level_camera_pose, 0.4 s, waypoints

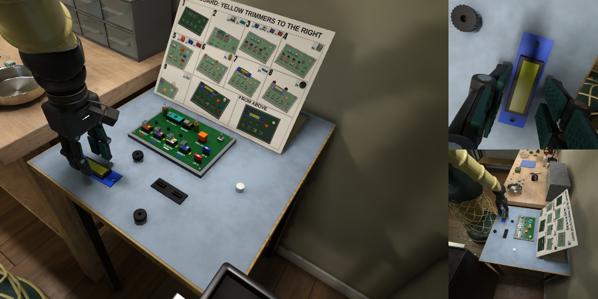R -243 451 418, 1 100 0, -48 1 -88, 41. Base. Camera 494, 6 70 72, 100 -9 0
R439613354501600500452501412041 B500500500

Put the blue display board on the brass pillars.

R439618354500600500452500412041
